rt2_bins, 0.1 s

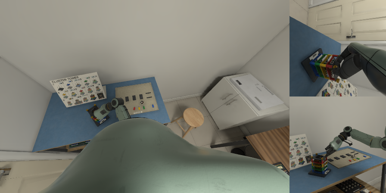R 496 301 156, 55 46 -70, -64 77 1, 3, tips 19 38 148, 23 67 150, 8 54 76, -14 52 67. Base. Camera 97 -14 941, 52 -11 -85, -20 -98 0

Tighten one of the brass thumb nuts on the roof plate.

0 128 128 128 129 128 119 255 128 128 128 128 128 128 128 128 128 128 128 128 128 128 128
